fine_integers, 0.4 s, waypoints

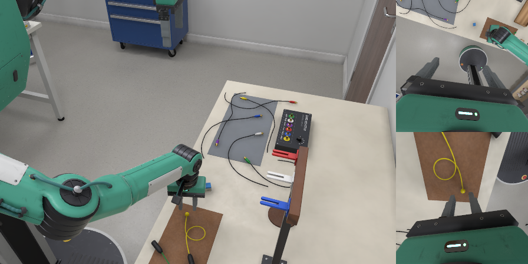R 552 108 833, 0 -1 -100, -99 -14 0, 33. L 476 314 1314, 0 0 -100, 0 -100 0, 110. Camera 732 -516 1707, -17 74 -66, 98 21 -1
55219,10832,83282,23655,-20572,15,3319,47637,31406,131380,31405,15,-19,11000

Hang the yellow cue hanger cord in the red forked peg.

54982,10515,79437,23661,-20567,17,3319,47631,31416,131380,31413,15,-2,11000
